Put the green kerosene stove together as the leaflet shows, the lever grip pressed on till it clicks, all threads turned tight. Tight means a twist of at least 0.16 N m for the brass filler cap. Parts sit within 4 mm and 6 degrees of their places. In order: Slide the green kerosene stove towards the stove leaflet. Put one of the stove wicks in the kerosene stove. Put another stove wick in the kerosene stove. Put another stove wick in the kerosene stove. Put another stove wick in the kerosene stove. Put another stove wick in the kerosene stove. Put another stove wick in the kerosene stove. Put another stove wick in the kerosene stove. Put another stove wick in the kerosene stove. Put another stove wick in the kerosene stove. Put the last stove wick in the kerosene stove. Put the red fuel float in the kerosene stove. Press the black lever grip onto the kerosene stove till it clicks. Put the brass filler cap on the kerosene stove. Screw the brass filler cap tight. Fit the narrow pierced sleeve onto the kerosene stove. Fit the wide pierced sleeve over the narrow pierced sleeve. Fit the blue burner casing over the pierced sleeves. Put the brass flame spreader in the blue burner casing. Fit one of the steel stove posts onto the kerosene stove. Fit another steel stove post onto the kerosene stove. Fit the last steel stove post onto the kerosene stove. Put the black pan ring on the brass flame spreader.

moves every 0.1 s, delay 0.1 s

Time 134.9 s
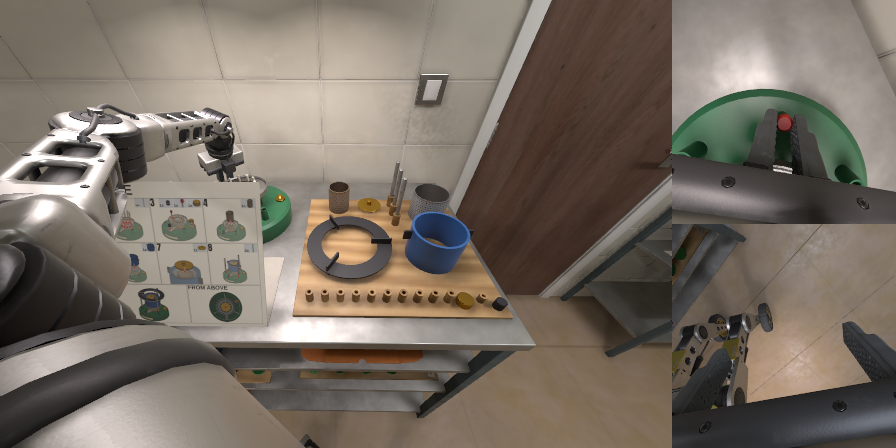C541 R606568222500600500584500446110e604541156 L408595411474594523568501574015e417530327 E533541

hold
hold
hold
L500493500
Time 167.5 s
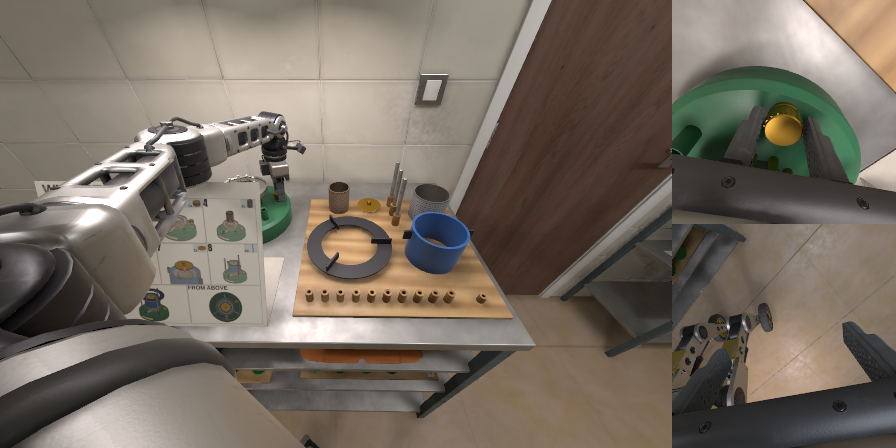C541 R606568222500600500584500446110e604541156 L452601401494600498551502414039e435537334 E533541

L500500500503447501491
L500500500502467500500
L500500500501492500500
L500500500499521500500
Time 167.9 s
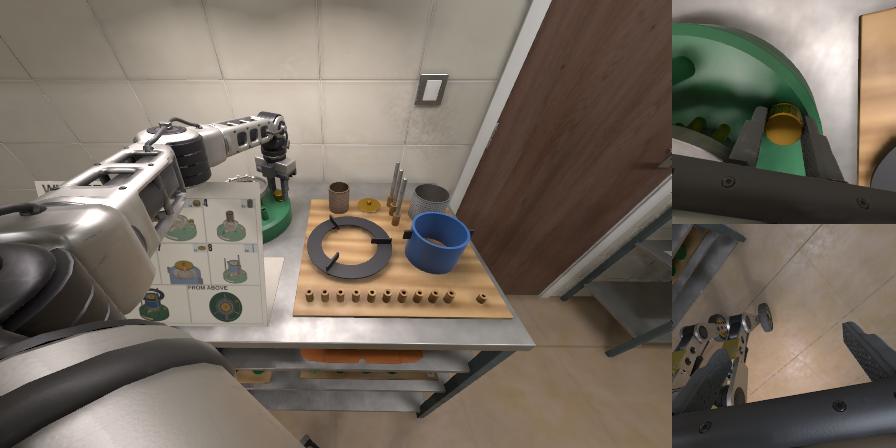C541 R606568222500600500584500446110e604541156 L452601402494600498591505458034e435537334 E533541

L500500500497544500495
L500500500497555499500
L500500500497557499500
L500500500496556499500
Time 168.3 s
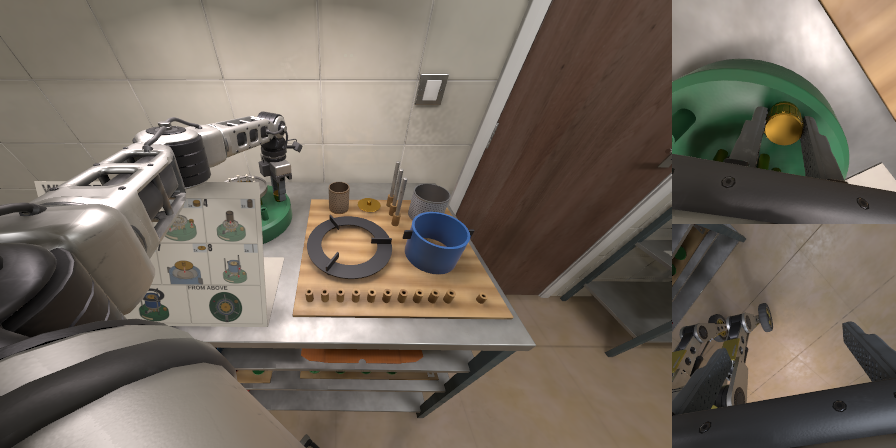C541 R606568222500600500584500446110e604541156 L452601402494600499549502413034e435537334 E533541

L500500500496556499500e502496501
L500500500496557499500
L500499500496553499500
L500499500497534499500
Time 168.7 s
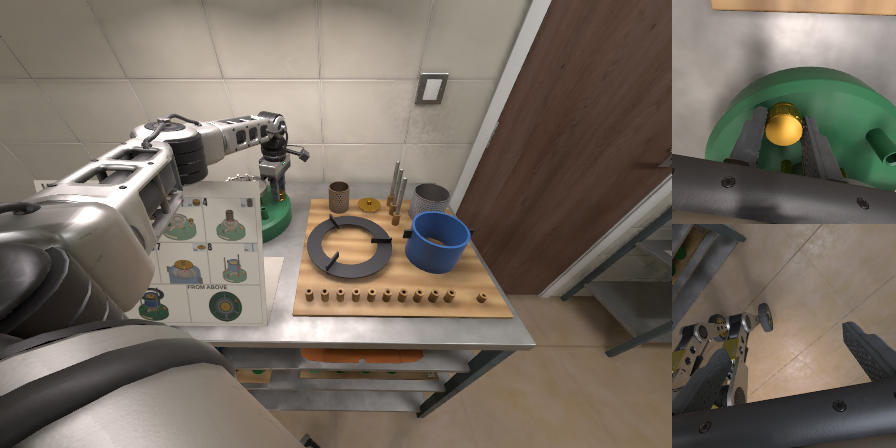C541 R606567222500600500584500446110e604541156 L452601402494600499469497405034e434535334 E533541

hold
hold
hold
L500499500500500501510
L500499500500496501505
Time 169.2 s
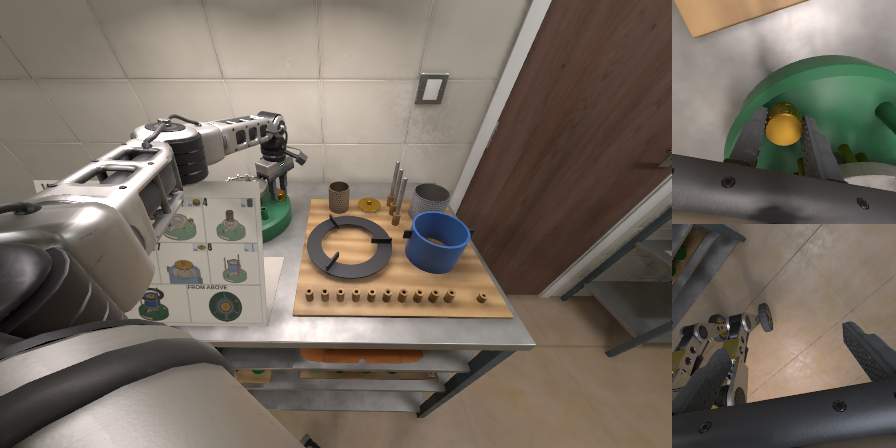C541 R606567222500600500584500446110e604541156 L452601401494600498451496413034e435536334 E533541

L500500500501476501500
L500500500502455500500
L500500500503446501500
L500500500503444501500
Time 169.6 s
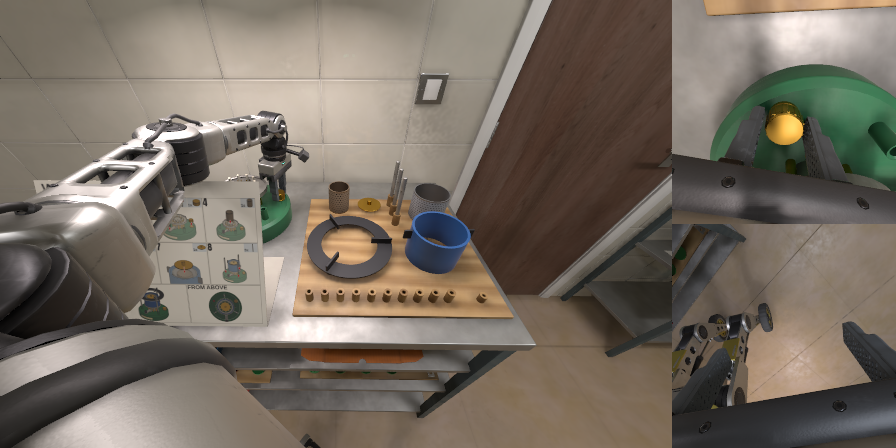C541 R606567222500600500584500446110e604541156 L452600402494600498482497402039e435536334 E533541

L500501499504443501500
L500500499504443501500
L500500500503444501500
L501500501503447501491
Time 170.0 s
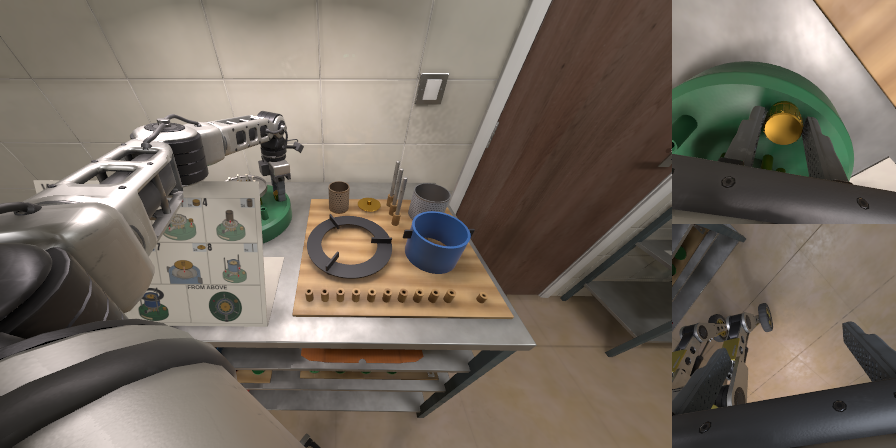C541 R606567222500600500584500446110e604541156 L452601401494600498560503420039e434536334 E533541

L501500500502466501500
L500500500501492500500
L500500499499522499500
L500500499497544499500
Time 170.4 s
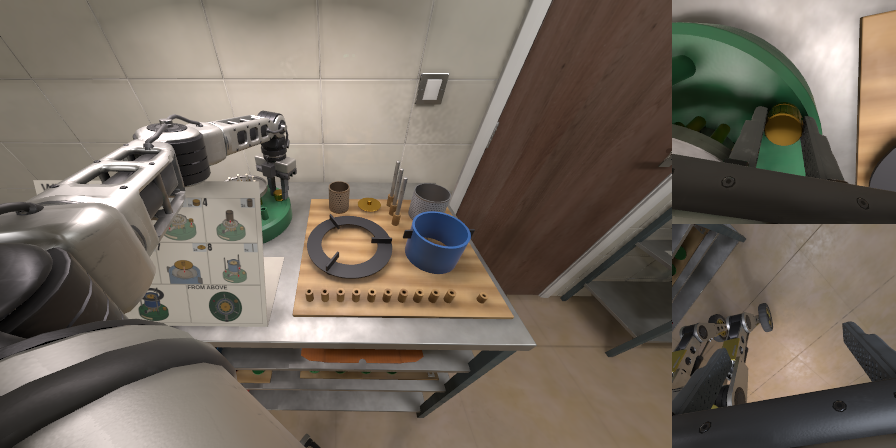C541 R606567222500600500584500446110e604541156 L452601402494600498590505458034e435536334 E533541

L500500500497555500495
L500500500497557500500
L500500500496557499500
L500500500496557499500
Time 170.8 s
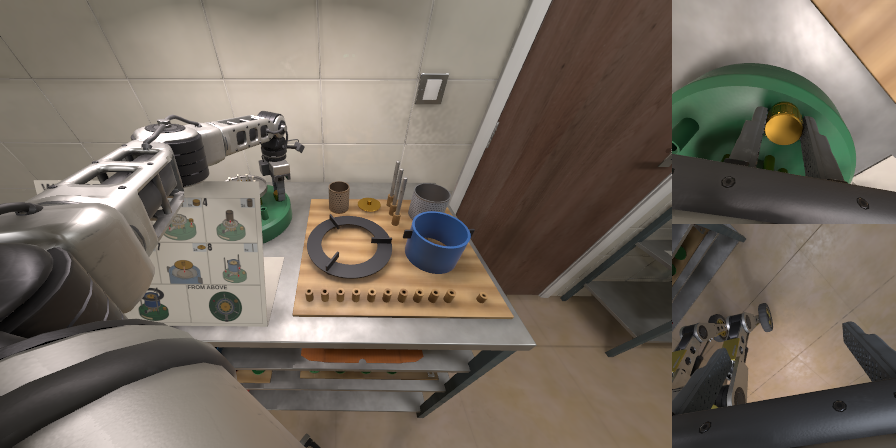C541 R606567222500600500584500446110e604541156 L452601402493600499540502408034e435536334 E533541

L500500500496556499500
L500499500496552499510
L500499500497533499505
L500499500499509499500
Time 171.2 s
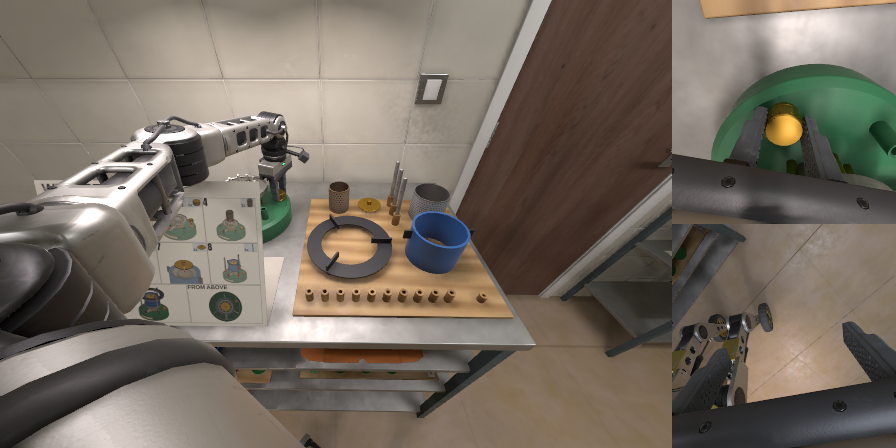C541 R606567222500600500584500446110e604541156 L452601402493600499461496408038e434536334 E533541

L500500500501479500500
L500500500502456501500
L500500500503445501500
L500500499503443501500
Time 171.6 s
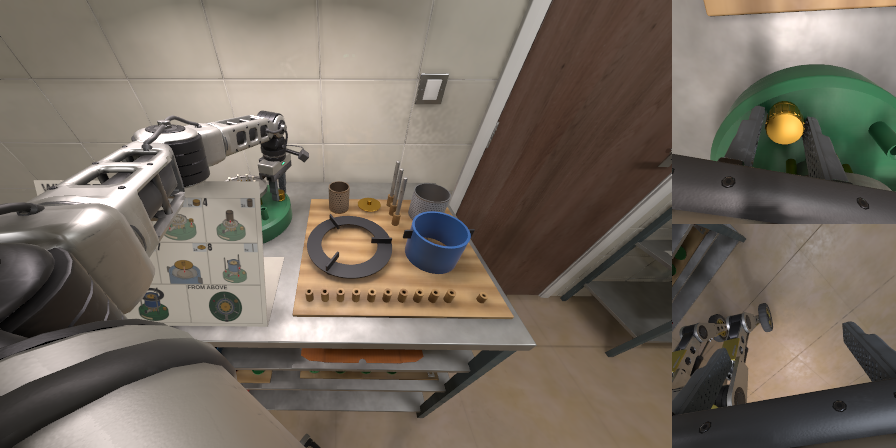C541 R606567222500600500584500446110e604541156 L452600402494600498482497402039e435536334 E533541

L499501499503443501500e499497499
L500501500503444501500
L500500501504444501500
L501499500504447501491
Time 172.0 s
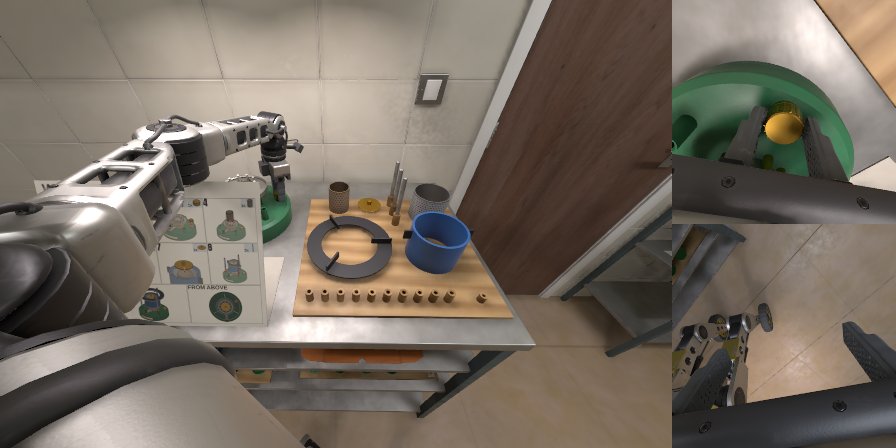C541 R606568222500600500584500446110e604541156 L452601401494600498560502420039e435536334 E533541

L500500500502466501500
L500500500500492500500
L500500500499522500500
L500500500498544499500
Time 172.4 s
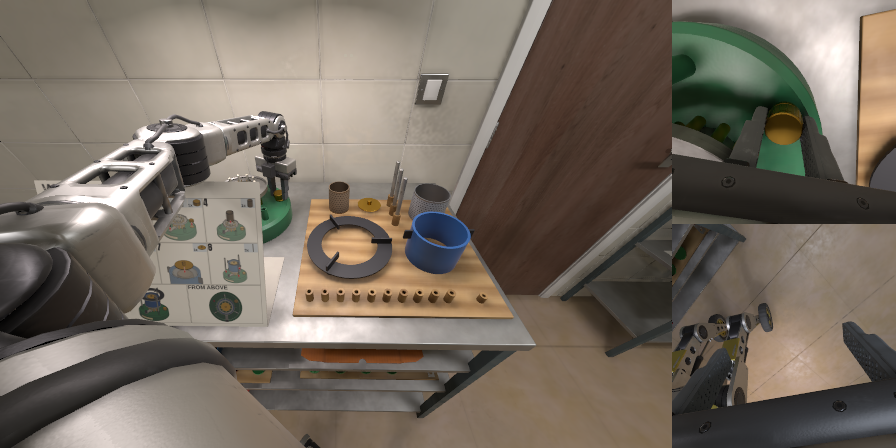C541 R606568222500600500584500446110e604541156 L452601401494600498589505454033e435536334 E533541

L500500500497554499495
L500500500496556499500
L500500500496557499500
L500500500496557499500
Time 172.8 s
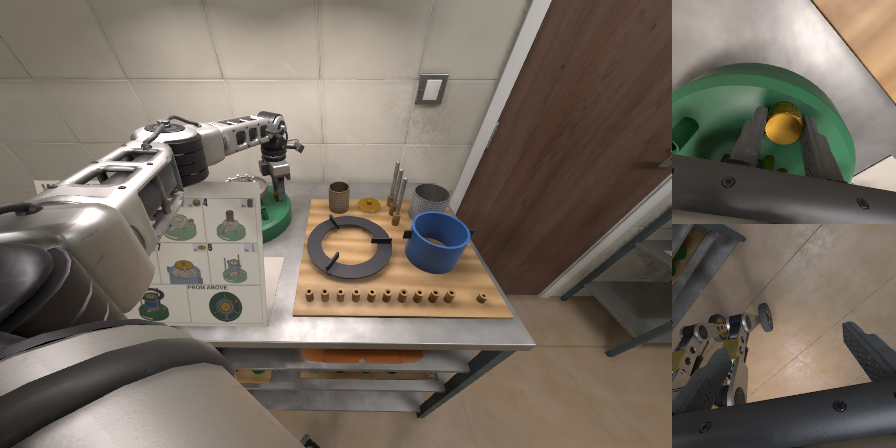C541 R606568222500600500584500446110e604541156 L452601401494600498540501409033e435536334 E533541

L500500500496557499500
L500499500496553499500
L500499500498534499500
L500499500499513500500
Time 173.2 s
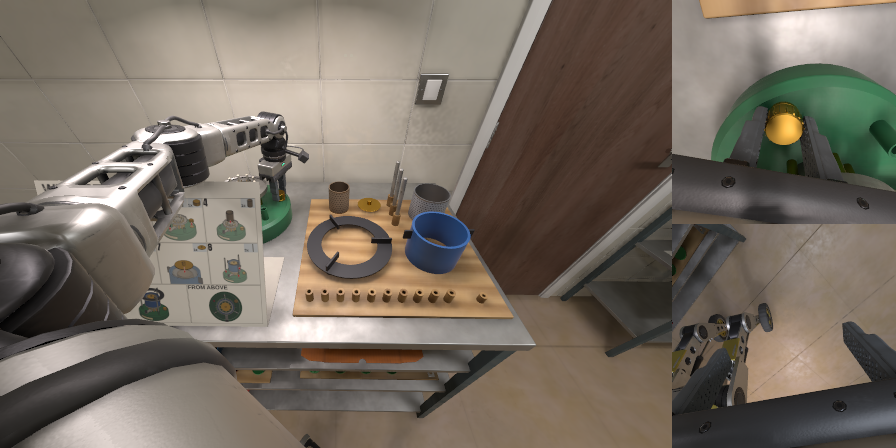C541 R606568222500600500584500446110e604541156 L452601401494600499461496408033e435536334 E533541

hold
hold
L500499500499499500510
L500499500500495500506
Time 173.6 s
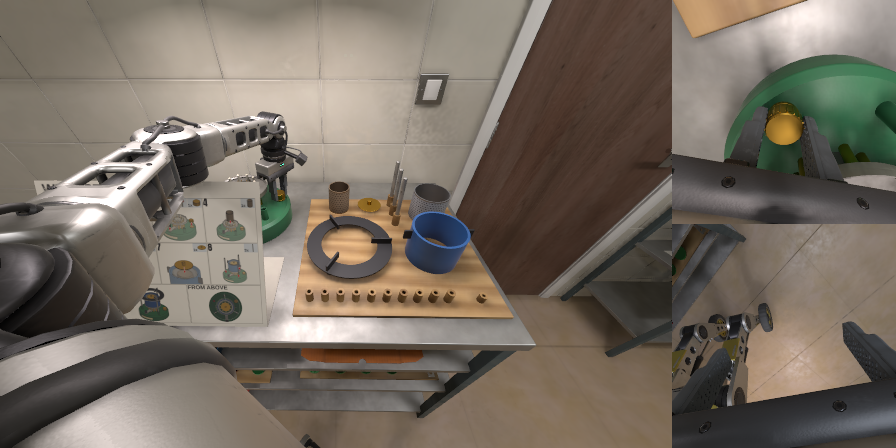C541 R606568222500600500584500446110e604541156 L452601401494600499451496413033e434536334 E533541

L500500500501476501500
L500500500502456501500
L500500500503446501500
L500500499503444501500
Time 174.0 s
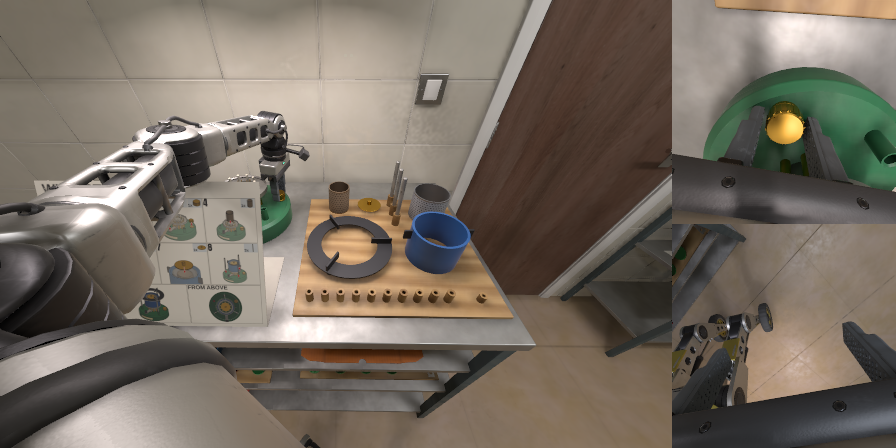C541 R606568222500600500584500446110e604541156 L452601402494600498492498400039e435536334 E533541

L500501499503443501500
L500501500503443501500
L500500500503443501500
L500500500503447501491e501496501
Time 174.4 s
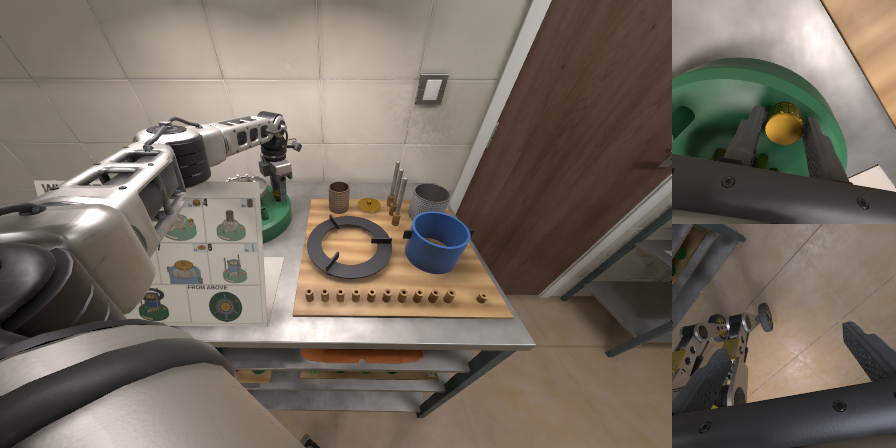C541 R606568222500600500584500446110e604541156 L452601402494600498568503427039e435537334 E533541

L500500500502467501500
L500499500501492500500
L500499500499521500500
L500499500498544500495
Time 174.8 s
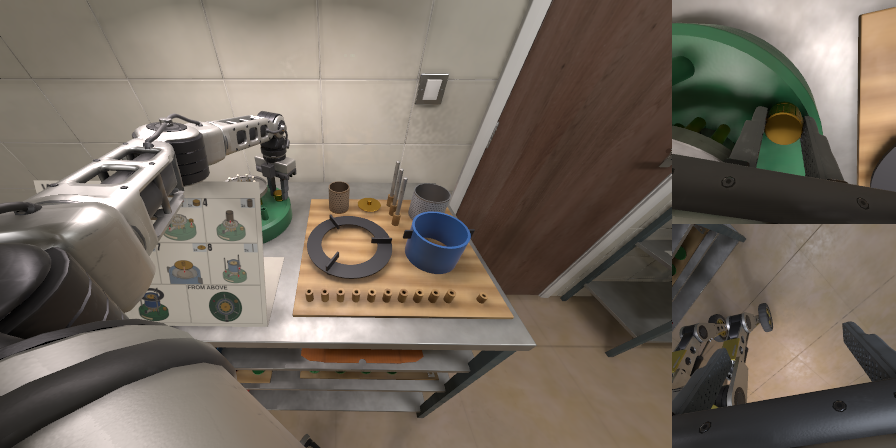C541 R606568222500600500584500446110e604541156 L452601401494600498589504454034e435535334 E533541

L500499500497555499500
L500499500497557499500
L500500500497557499500
L500500500496557499500
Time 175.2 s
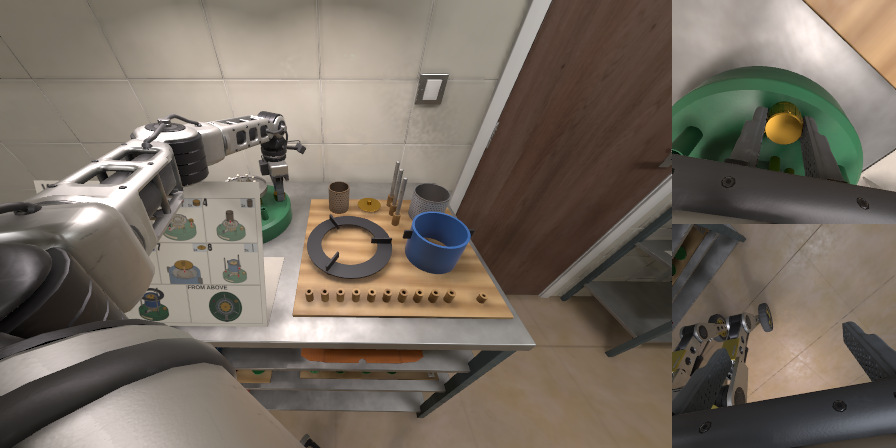C541 R606568222500600500584500446110e604541156 L452601401494600499530501405033e435536334 E533541

L500500500496556499500
L500499500496552499510
L500499500497533500506
L500499500499509500500
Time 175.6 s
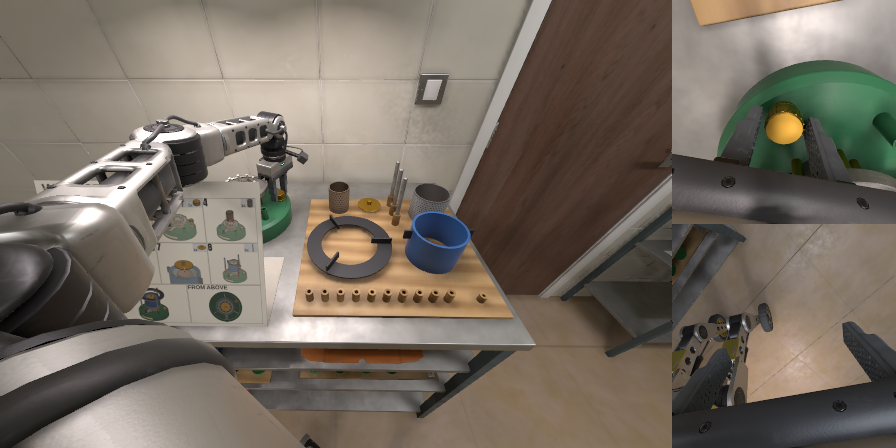C541 R606568222500600500584500446110e604541156 L452601402494600499456496410043e434536334 E533541

L500500500501479500500
L500500500502456501500
L500501499503445501500
L500500500503444501500
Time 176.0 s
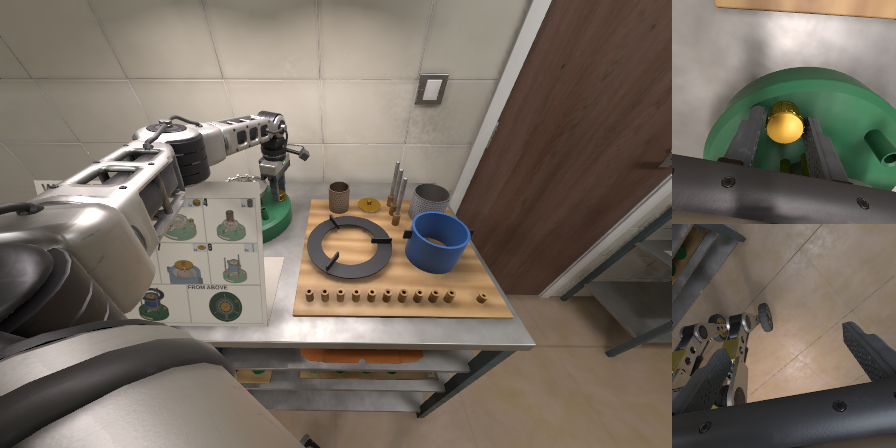C541 R606568222500600500584500446110e604541156 L452601402494600498492498400039e435536334 E533541

L499500500503443501500
L501500500503443501500
L500500500504444501500
L500500500504448501491
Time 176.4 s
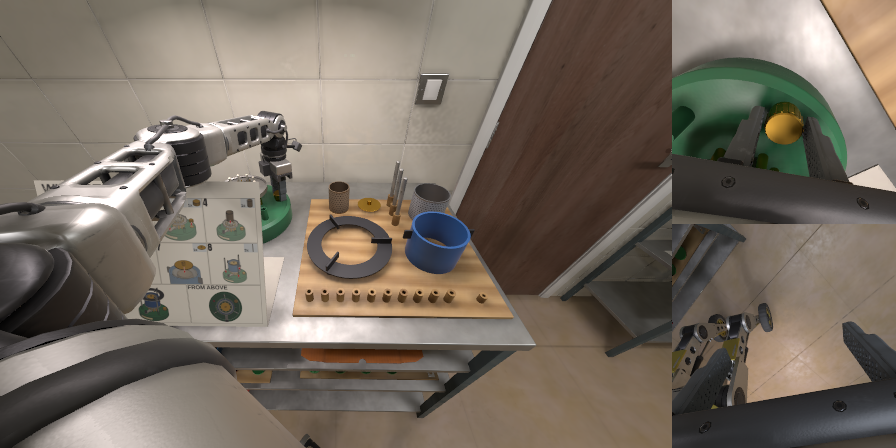C541 R606568222500600500584500446110e604541156 L452601402494600498568503427039e435536334 E533541

L500500500502466501500
L500500500500491500500
L500500500499521500500
L500500500498544499495
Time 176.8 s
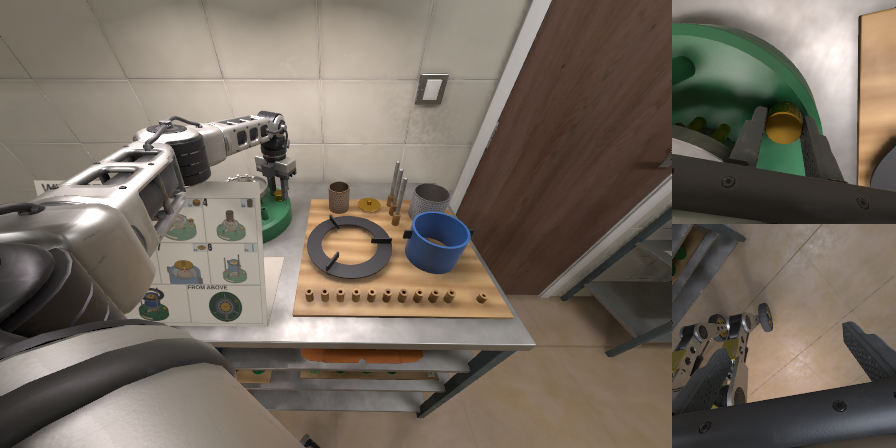C541 R606568222500600500584500446110e604541156 L452601402494600498589504454034e435536334 E533541

L500500500497555499500
L500500500496557499500
L500500500496557499500
L500500500497557499500
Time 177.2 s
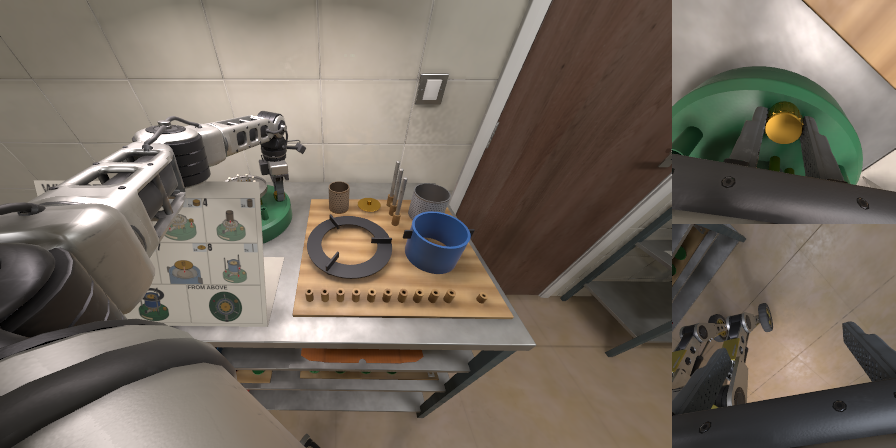C541 R606568222500600500584500446110e604541156 L452601402494600498530500405034e435536334 E533541

L500500500497557499500
L500500500496553499500
L500500500497533500500
L500500500499512500500
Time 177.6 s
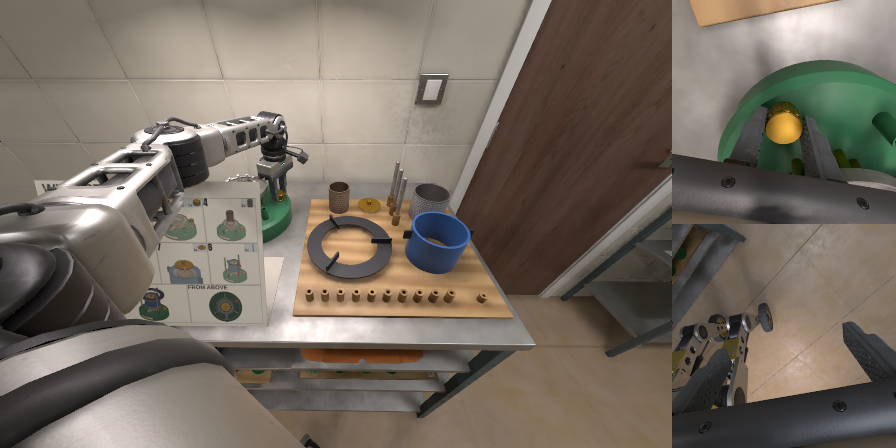C541 R606568222500600500584500446110e604541156 L452601402494600499455496411034e434537334 E533541

L500500500499502500500
hold
hold
L500500500500500500510
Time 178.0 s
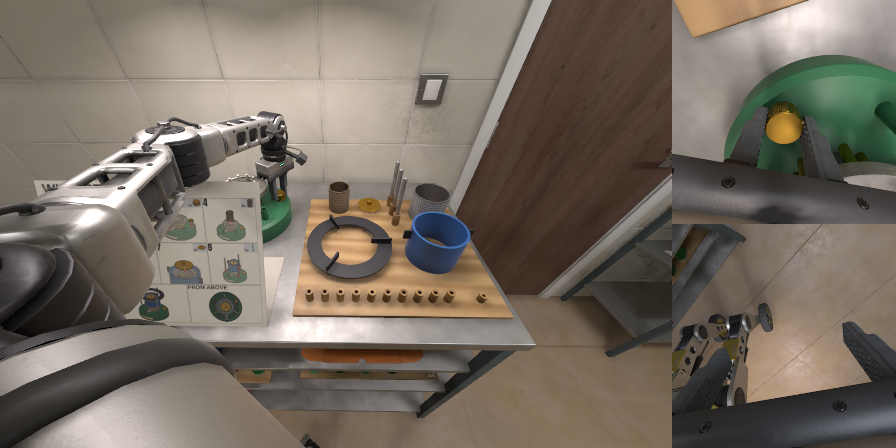C541 R606568222500600500584500446110e604541156 L452601402494600498451496413033e435537334 E533541

L500500500500496500506
L500500500501476501500e502496500
L500500500502455501500
L500500500503446501500
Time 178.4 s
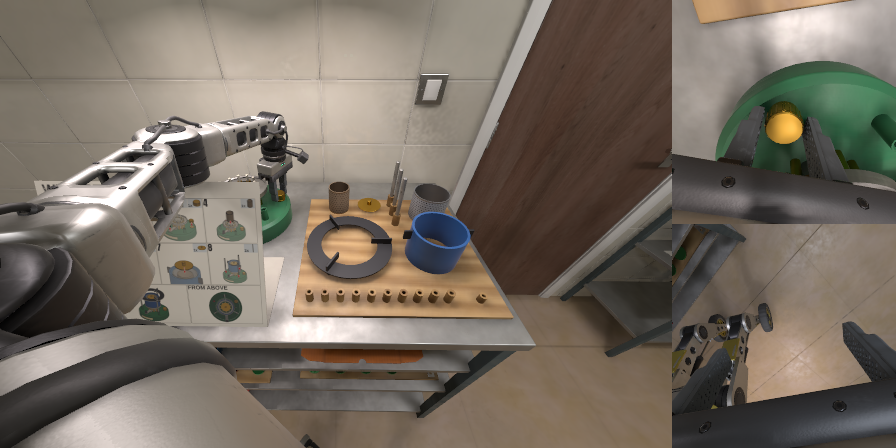C541 R606568222500600500584500446110e604541156 L452601401494600498472497404039e435537334 E533541

L500500500503444501500
L500500500504443501500
L500500500504443501500
L500500500503444501500
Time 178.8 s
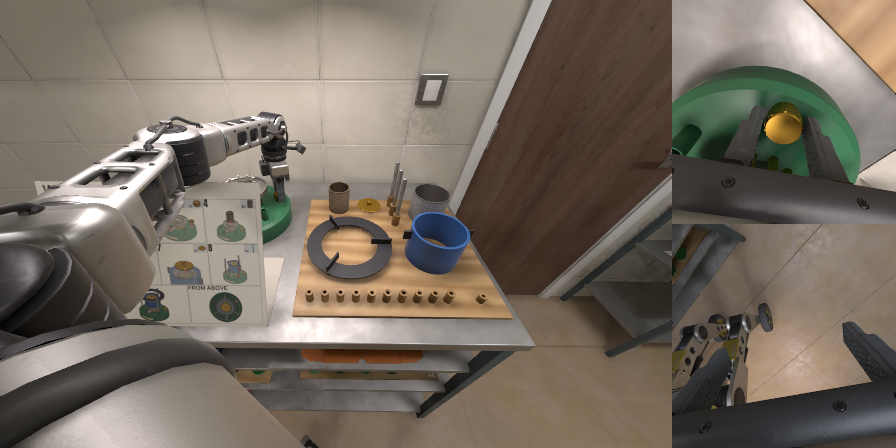C541 R606568222500600500584500446110e604541156 L452601402494600498552502415039e435536334 E533541

L500500500503448501491
L500500500502467501500
L499500500501491500500
L500500499499521500500
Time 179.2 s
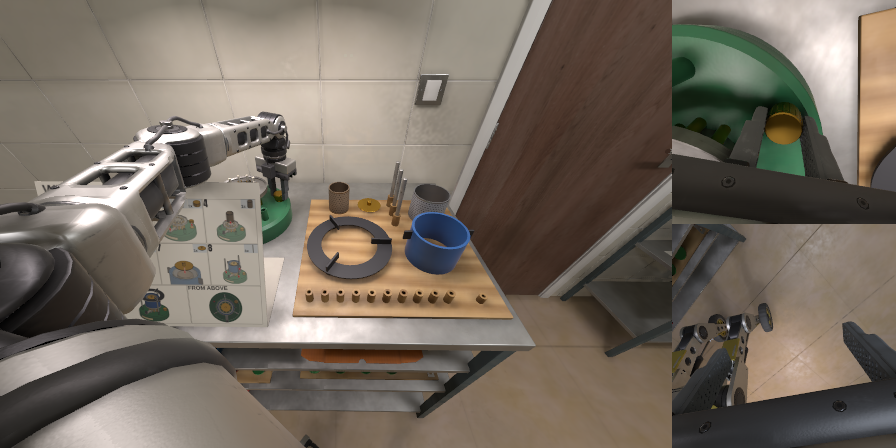C541 R606568222500600500584500446110e604541156 L452601402494600498591505458033e435536334 E533541

L500500499497544500500
L500500500496555499495
L500500500496557499500
L500500500497557499500
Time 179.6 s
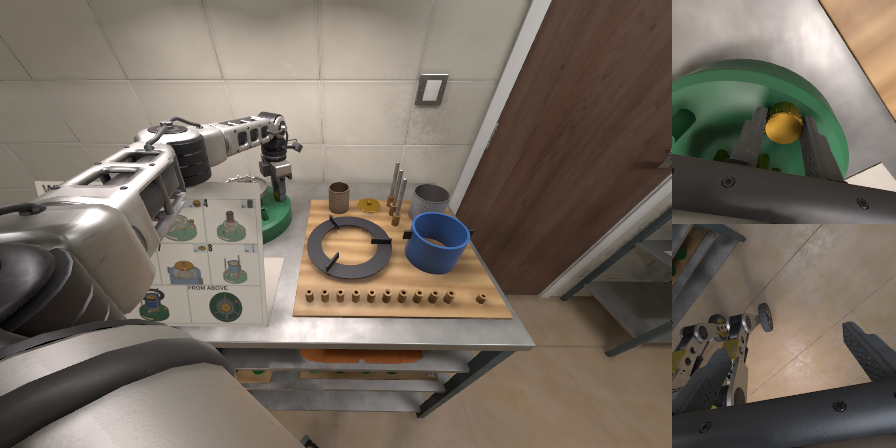C541 R606568222500600500584500446110e604541156 L452601402494600498549501413033e435537334 E533541

L500500500497556499500
L500500500496556499500
L500500500496553499510
L500499500497534499506
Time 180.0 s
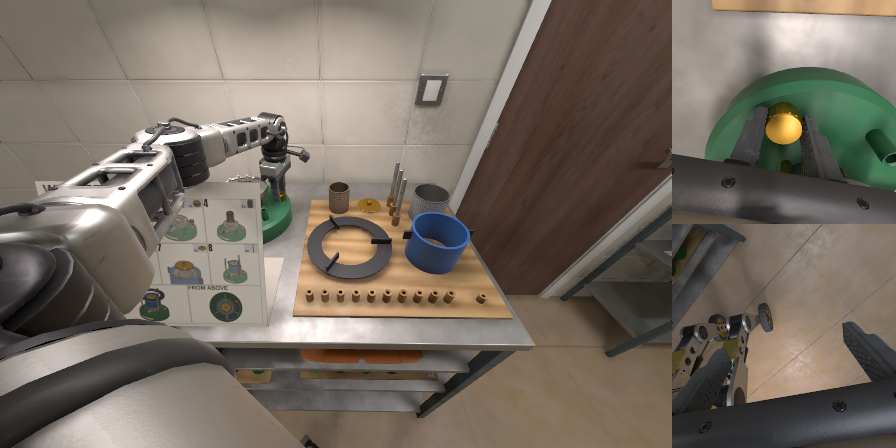C541 R606568222500600500584500446110e604541156 L452601402494600499470497405033e434537334 E533541

L500499500499509500500
L500500500501478501500
L500500500502455501500
L500500500503445501500
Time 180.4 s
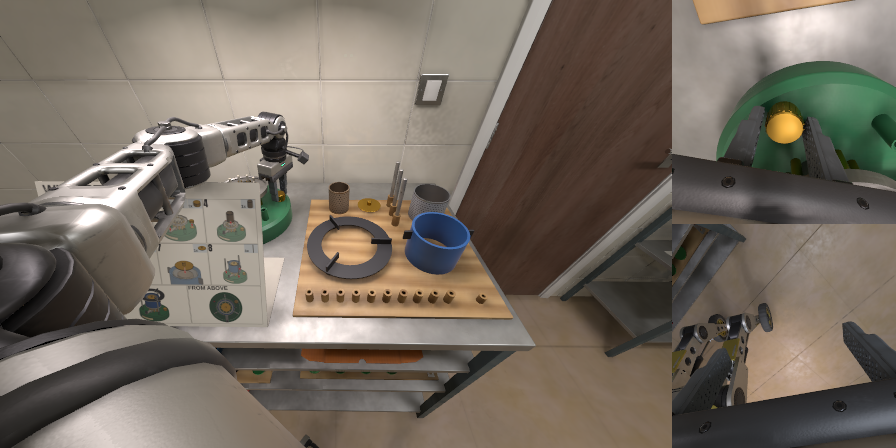C541 R606568222500600500584500446110e604541156 L452601402494600499472497404039e435537334 E533541

L500500500503444501500
L500500499504444501500
L500500500504444501500e498495499
L499500500504443501500
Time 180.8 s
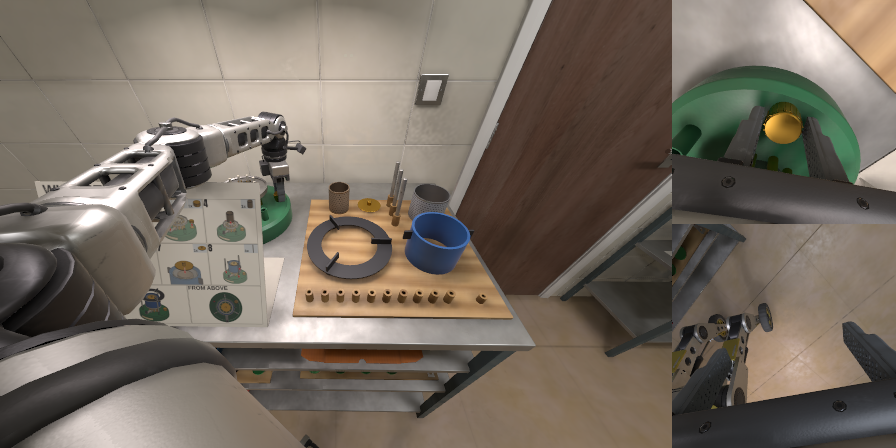C541 R606568222500600500584500446110e604541156 L452601401493600498551502414039e435537334 E533541

L500500500503447500491
L500500500502467500500
L500500500500491500500
L500500500499521500500
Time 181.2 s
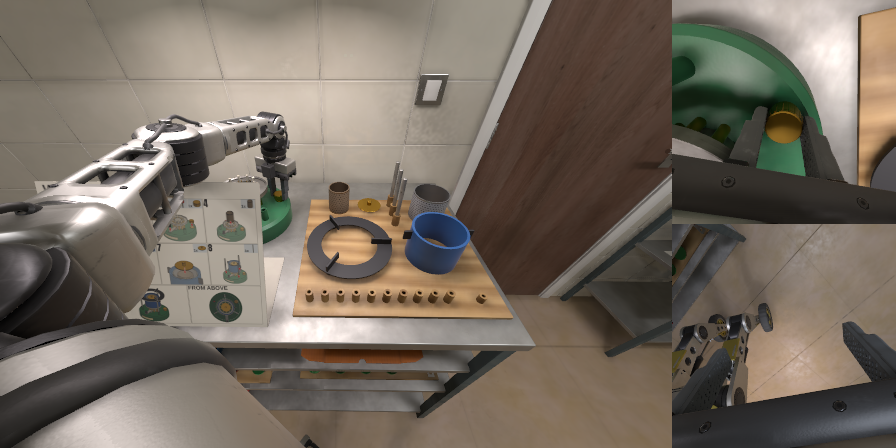C541 R606568222500600500584500446110e604541156 L452601401494600498591505458034e435536334 E533541

L500500500498544500495
L500500500497555499500
L500500500496557499500
L500500500496557499500
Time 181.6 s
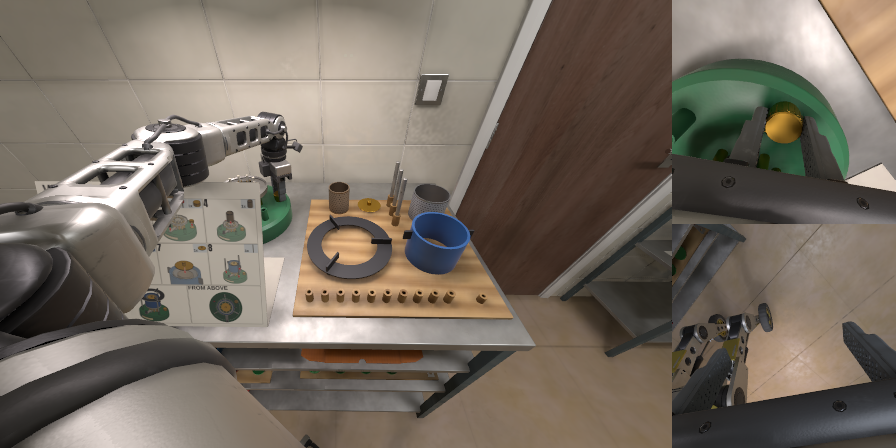C541 R606568222500600500584500446110e604541156 L452601401494600499549502413034e435536334 E533541

L500500500496557499500
L500500500496556499500
L500500500496553499500
L500499500497534499500
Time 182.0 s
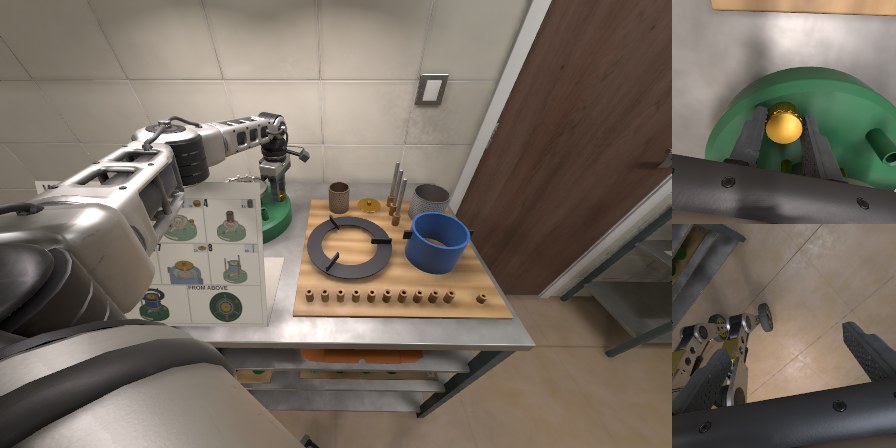C541 R606568222500600500584500446110e604541156 L452601402494600499470497405034e435536334 E533541

hold
hold
L500499500500500501500
hold
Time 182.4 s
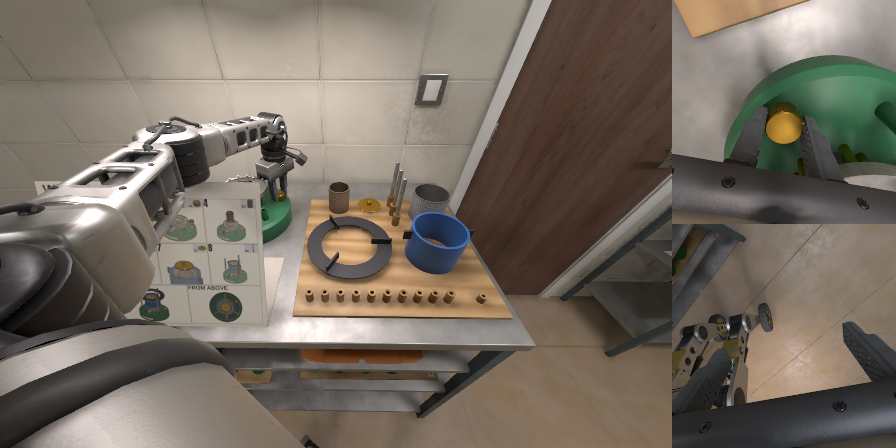C541 R606568222500600500584500446110e604541156 L452601401494600498451496413034e435536334 E533541

hold
L500499500500500500510
L500499500500496500505
L500500500501476501500
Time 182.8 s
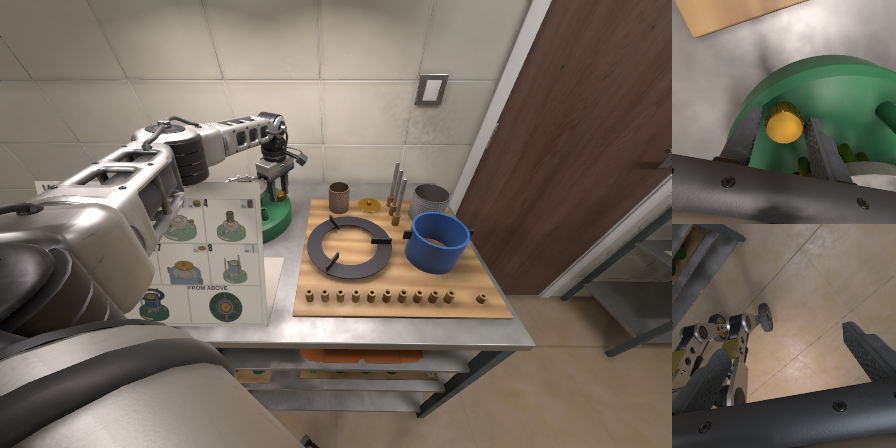C541 R606568222500600500584500446110e604541156 L452601402494600499451496413043e435536334 E533541

L500501500502455501500
L500501500503446501500
L500500499503444501500
L500500499504443501500
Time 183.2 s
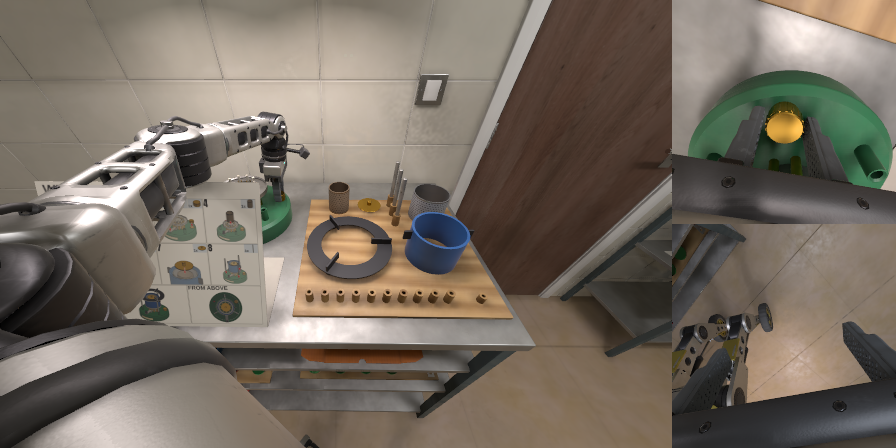C541 R606568222500600500584500446110e604541156 L452601402494600498512499401039e435536334 E533541

L500500500504443501500
L500500500503444501500
L500500500503447501491
L500500500502467501500
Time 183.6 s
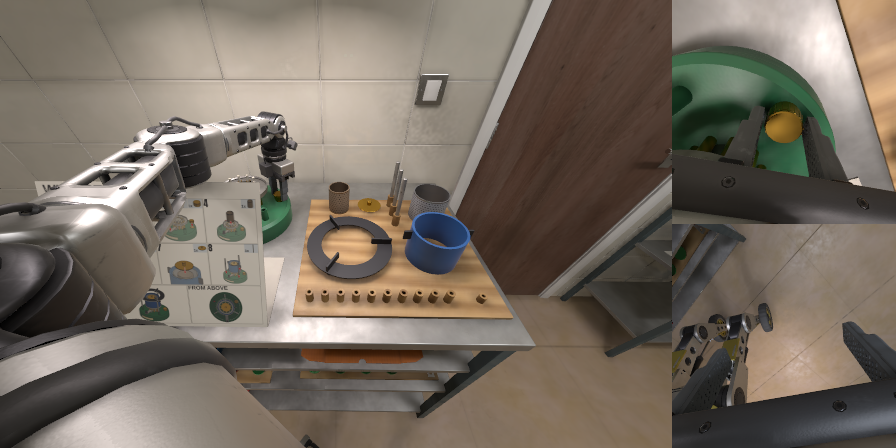C541 R606568222500600500584500446110e604541156 L452601401494600498581504442039e435537334 E533541

L500500500501492500500
L500500500499521499500
L500500500497544499495
L500500500497555500500
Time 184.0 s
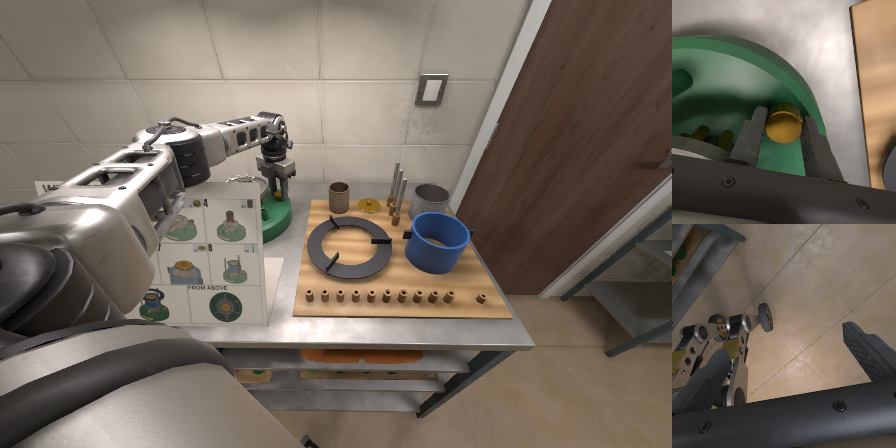C541 R606568222500600500584500446110e604541156 L452601402494600498580503440034e435537334 E533541

L500500500497556499500
L500500500496556499500
L500500500496557499500
L500500500496557499500
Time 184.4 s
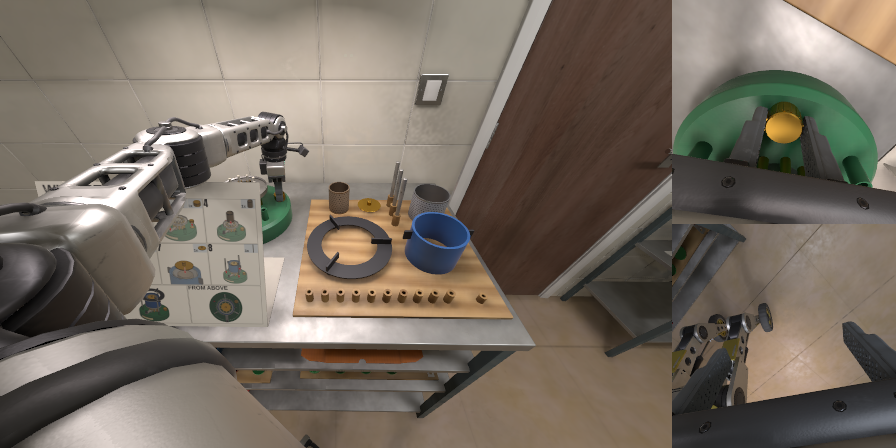C541 R606568222500600500584500446110e604541156 L452601402493600498510499401034e435537334 E533541

L500500500496553499510
L499500500497533499505
L500500500499509500500
L500500500501479500500
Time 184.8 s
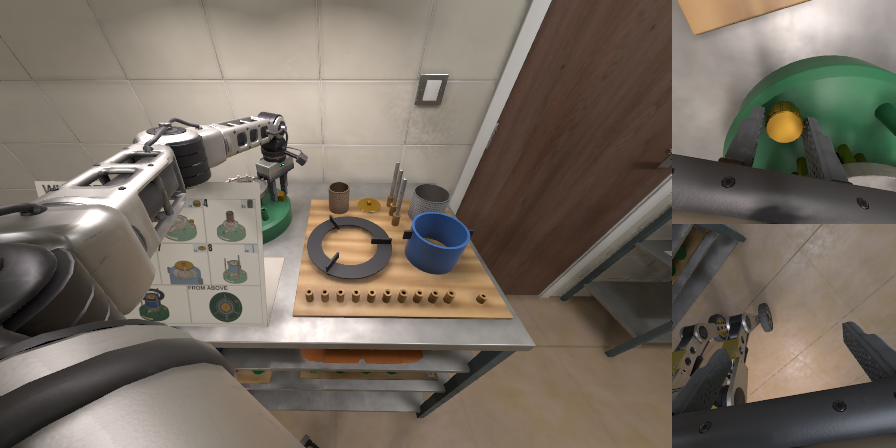C541 R606568222500600500584500446110e604541156 L452601402494600498452496412039e435537334 E533541

L500499500503456501500
L500500500503445501500e500496499
L500500500503443501500
L500500500503443501500
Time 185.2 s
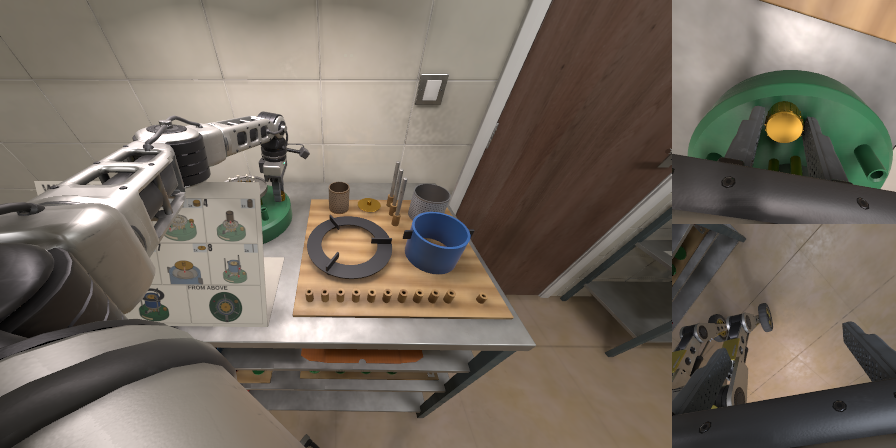C541 R606568222500600500584500446110e604541156 L452601402494600498513499401039e435536334 E533541

L501500500504444501500
L500500500504444501500
L500500500503447501481
L500500500502466500500
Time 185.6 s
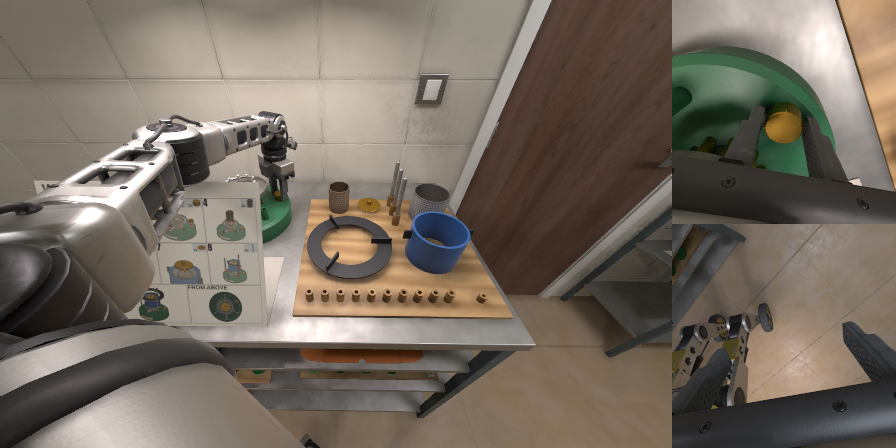C541 R606568222500600500584500446110e604541156 L452601402494600498581504442035e435536334 E533541

L500500500501491500500
L500500500499519500500
L500500500498540500500
L500500500497549500500
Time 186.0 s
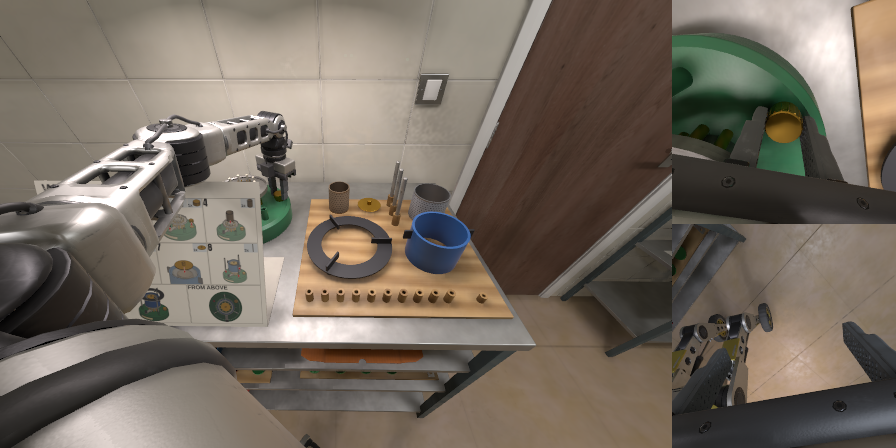C541 R606568222500600500584500446110e604541156 L452601402494600498581504442033e435536334 E533541

L500500500497551499500
L500500500497551499500
L500500500497551499500
L500500500497552499500
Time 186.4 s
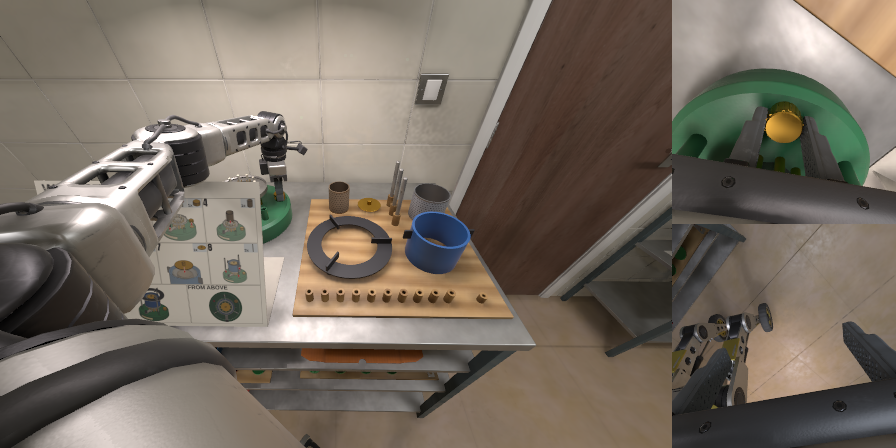C541 R606568222500600500584500446110e604541156 L452601402494600498522500402034e435536334 E533541

L500500500497549499500
L499500500497531500500
hold
hold
